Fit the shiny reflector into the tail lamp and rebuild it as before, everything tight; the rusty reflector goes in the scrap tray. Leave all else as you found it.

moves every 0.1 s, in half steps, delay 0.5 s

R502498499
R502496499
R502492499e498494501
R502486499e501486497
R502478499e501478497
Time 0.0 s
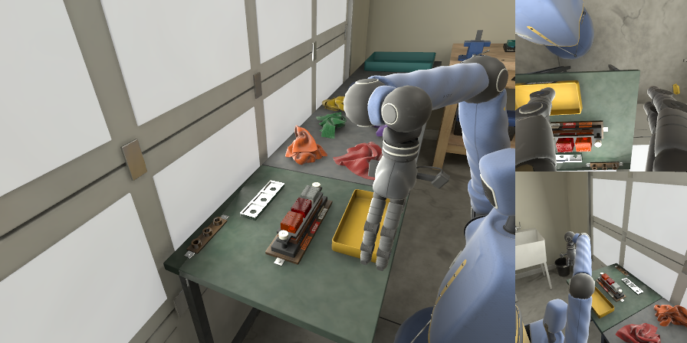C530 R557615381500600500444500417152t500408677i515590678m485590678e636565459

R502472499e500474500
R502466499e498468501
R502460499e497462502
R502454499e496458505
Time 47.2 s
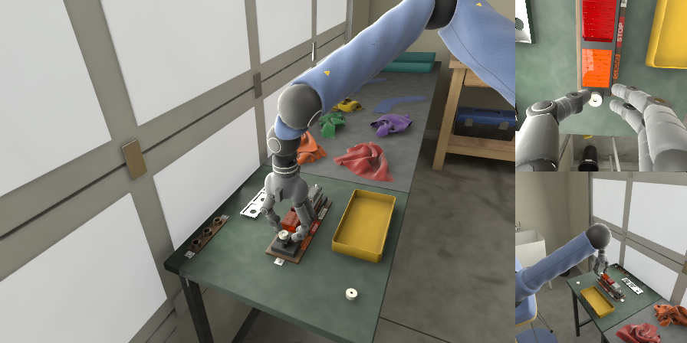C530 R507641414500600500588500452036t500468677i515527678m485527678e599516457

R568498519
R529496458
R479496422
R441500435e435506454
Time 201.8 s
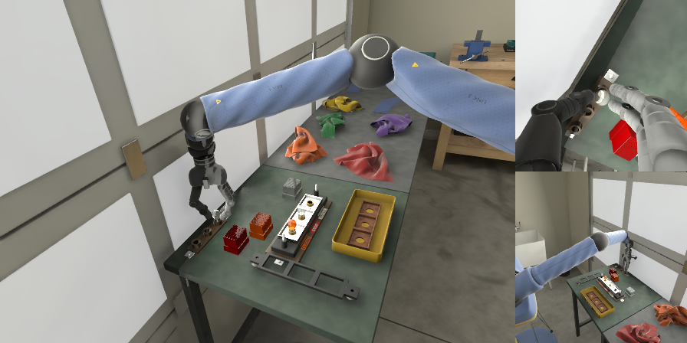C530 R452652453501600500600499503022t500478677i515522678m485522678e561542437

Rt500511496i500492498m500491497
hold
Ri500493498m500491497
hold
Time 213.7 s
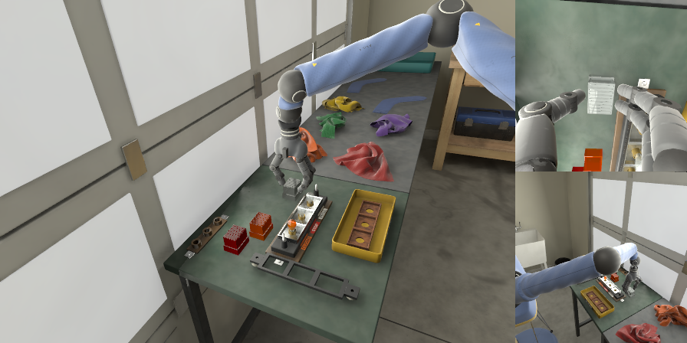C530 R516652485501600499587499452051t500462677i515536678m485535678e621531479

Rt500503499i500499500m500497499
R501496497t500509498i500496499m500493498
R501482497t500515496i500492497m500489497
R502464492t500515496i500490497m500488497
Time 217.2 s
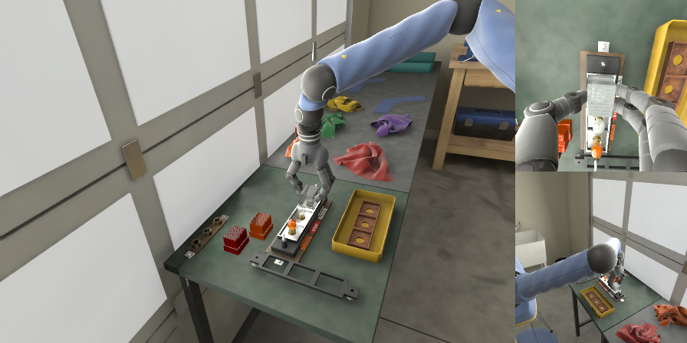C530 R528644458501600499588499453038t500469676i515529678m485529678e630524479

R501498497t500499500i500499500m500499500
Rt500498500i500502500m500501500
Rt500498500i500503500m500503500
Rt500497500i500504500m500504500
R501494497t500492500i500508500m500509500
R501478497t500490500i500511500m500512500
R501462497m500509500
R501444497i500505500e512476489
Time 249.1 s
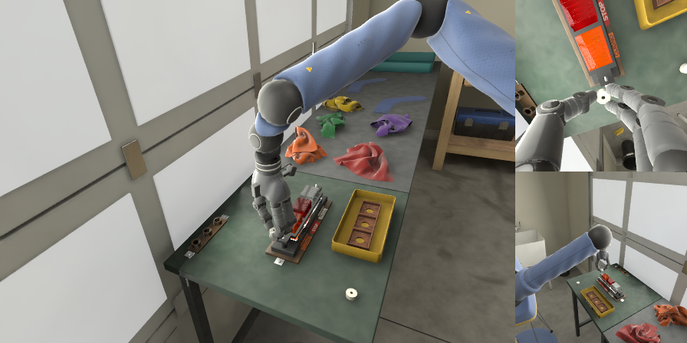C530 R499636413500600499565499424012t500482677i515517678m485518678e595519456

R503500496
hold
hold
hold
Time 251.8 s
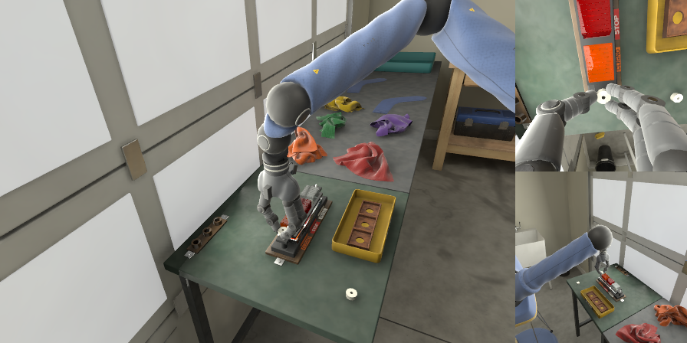C530 R503640415502600499579498438012t500483676i515517678m485518678e597519458

R500506496
R500502496t500510496m500491497
Rt500511496i500490496
Rm500491497
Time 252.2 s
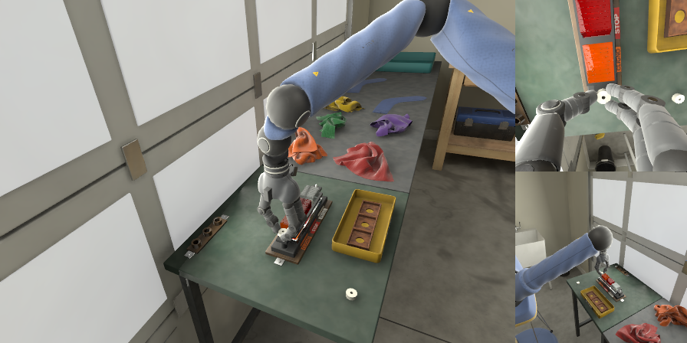C530 R503641415502600499579498438012t500483676i515517678m485518678e597520458

hold
Rt500506498i500495499m500495499
R500498496t500500499i500500501m500499500
Rt500499500i500502500m500501500
Rt500498500i500503500m500503500
R500498496500494500500t500497500i500504500m500504500
R502494495500484500500t500491500i500508500m500508500
R497490495501478502500i500508500m500506500
R483490498501478502500i500505500
R469492481500484500500e473496476
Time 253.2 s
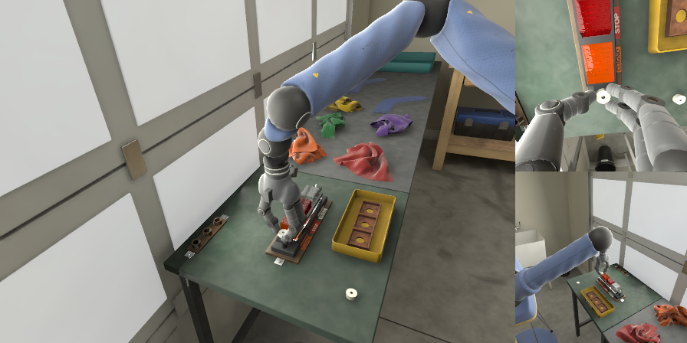C530 R503642415502600499579498438015t500481677i515518678m485518678e597520459

R458496445i500499500e454500462
R480498436i500494499e467502473
R529498458i500493498e508500507
R567496509i500498499e549498539
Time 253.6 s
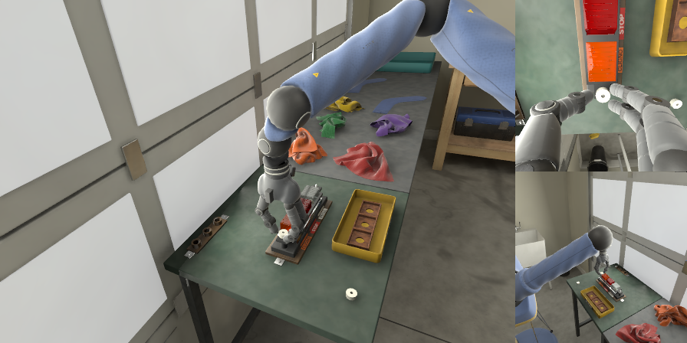C530 R503642415501600499584498446029t500474677i515525678m485525678e597519458

R568494556e566500553
R526498563e537506534
R469504535t500504499e483512498
R434504484t500505499e443514468
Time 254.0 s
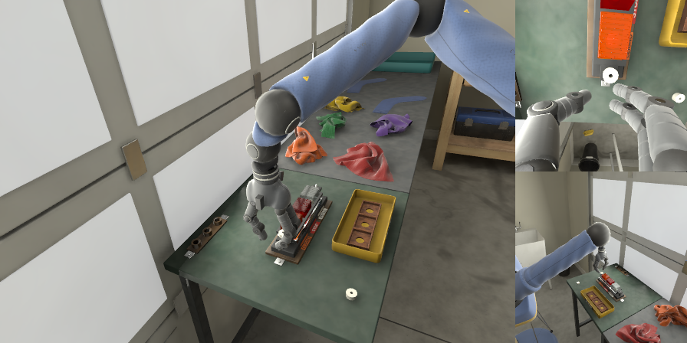C530 R496641407502600499588498453033t500472677i515528679m485526678e590518451

R434500439t500502500e432508451
R475496434i500497500e462502469
R532498459t500499500i500494499e508498507
R567496509i500498500e549498539
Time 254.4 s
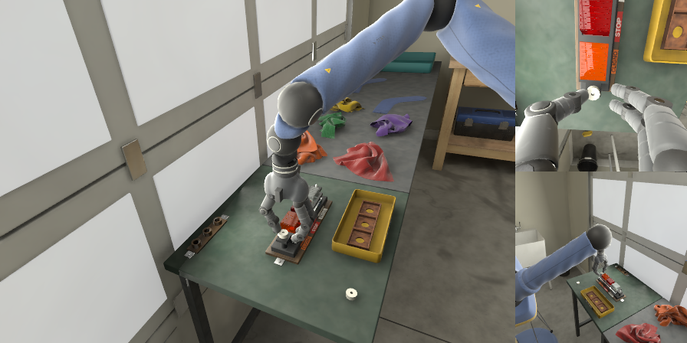C530 R507640414500600499588499453035t500469677i515526678m485526678e600517459

R566496557e566502553
R525498562e537508534
R469502535t500504499e483512498
R435504486t500505499e443512468
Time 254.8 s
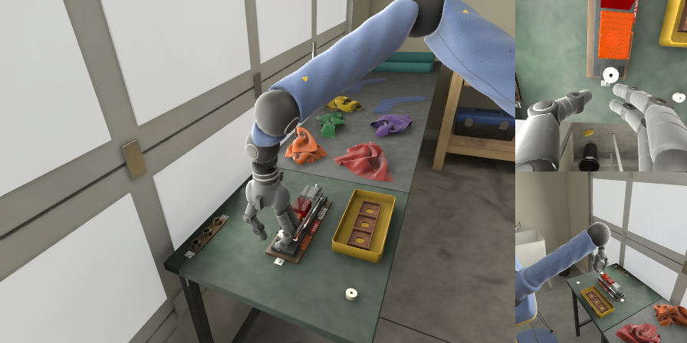C530 R496641407502600499588498453032t500473677i515528678m485526678e590518451

R435500440t500502500e434506452
R475494431
R532496459i500493498
R567496509t500499500i500498499
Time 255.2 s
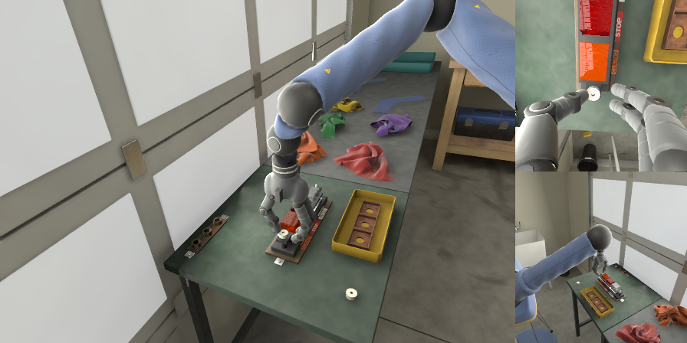C530 R507640414500600499588499453035t500468677i515526678m485526678e600518459

R566496557
R525498562e539504533
R471502534t500504499e485506494
R435504486e444510465
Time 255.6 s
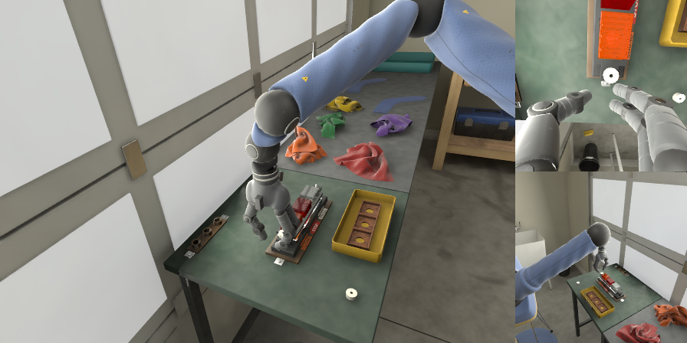C530 R496641407502600499588498452032t500473677i515528679m485526678e590519452

R435498440e433508453
R476496433i500497500e461504471
R532498459i500493499e508500507
R567498509i500498500e549498539
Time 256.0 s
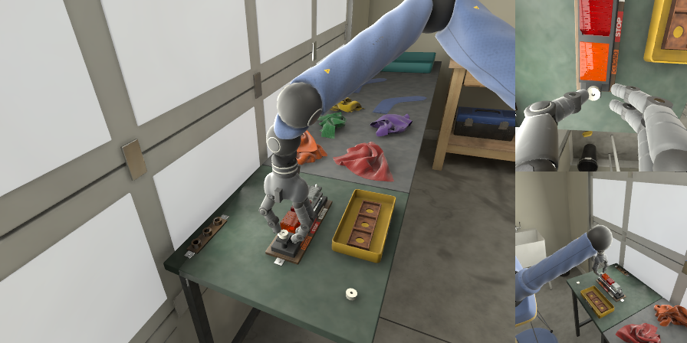C530 R507640414500600499588499453035t500469677i515526678m485526678e600518460

R566494557e566500553
R525496562e539506533
R468502534e484512495
R435504486e442514466
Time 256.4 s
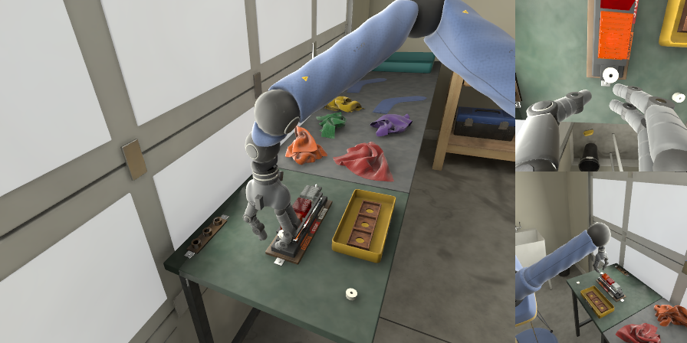C530 R497641407502600499588498452033t500472676i515528678m485526678e590519452

R435500440t500501500e433508453
R476496433e461502471
R530498460i500494499e508498507
R567496509e549498539
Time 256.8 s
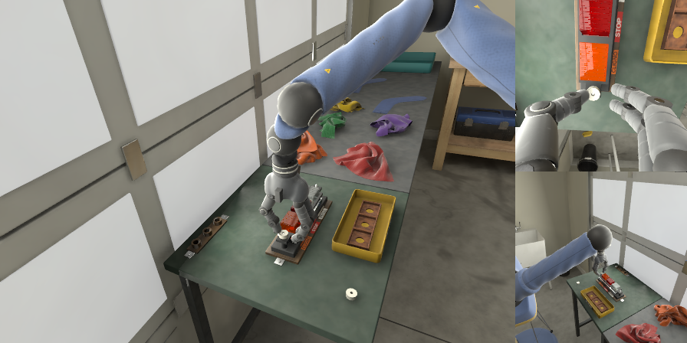C530 R507640414500600499588499453034t500469677i515526678m485526678e600518460

R568496556e566502553
R525498562e539506533
R468502534i500501500e484510495
R435504486e442512466
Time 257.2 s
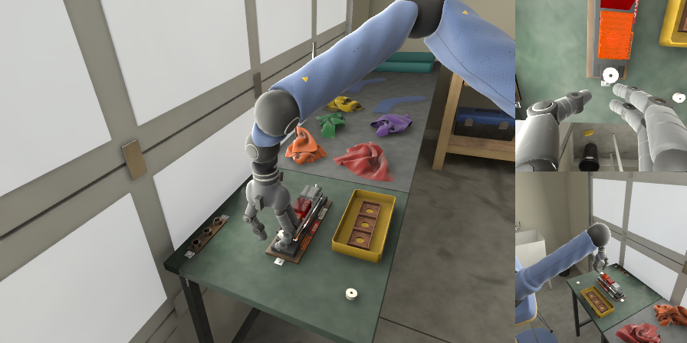C530 R497641407502600499588498452032t500472676i515528678m485526678e590519452

R435500440e433508453
R476496433i500497499e461504471
R532498459i500493499e508500507
R567496509i500498500e549498539
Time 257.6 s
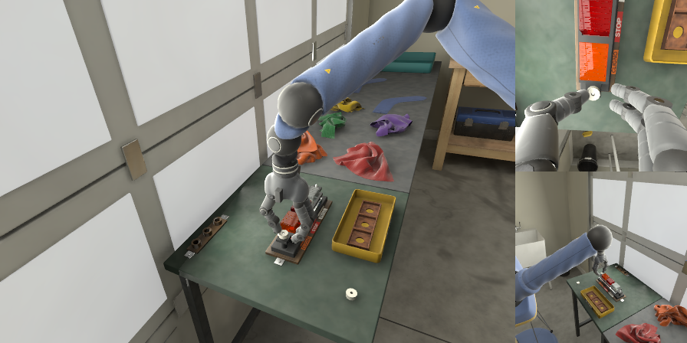C530 R507640414500600499588499453034t500470677i515526678m485526678e600518460

R566496557e565500551
R523498563
R468502534
R435504486
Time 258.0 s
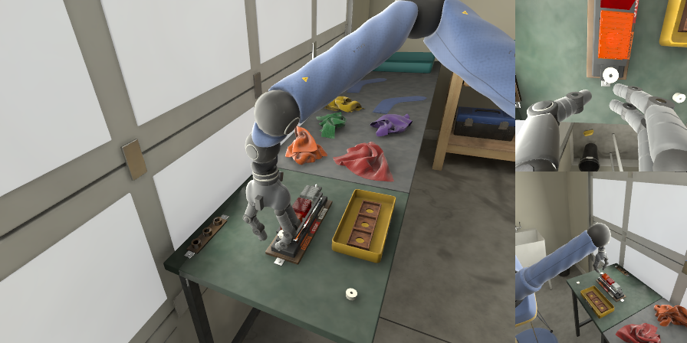C530 R497641407502600499588498452033t500472676i515529678m485526678e590519452

R435500440
R476496433e462500469
R532498459i500493499e509496504
R566496507i500498499e548496537
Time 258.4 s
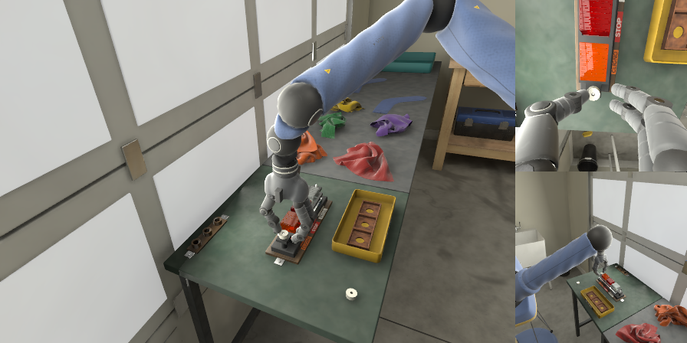C530 R507640414500600499588499453034t500470677i515527678m485526678e600518460

R568496556e566502553
R523498563e537506534
R469502535e485510497
R435504486e443512468
